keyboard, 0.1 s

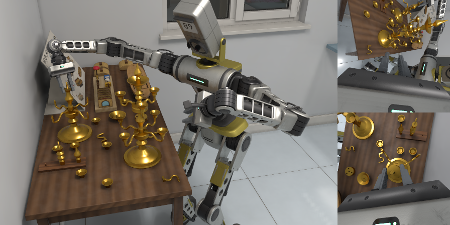R -479 712 1472, 27 87 -42, -84 0 -55, 33. L 58 607 1038, -50 61 62, 15 -64 75, 24. Base. Camera 1743, 0 50 87, 100 1 0

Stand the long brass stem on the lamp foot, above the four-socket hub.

R> z19
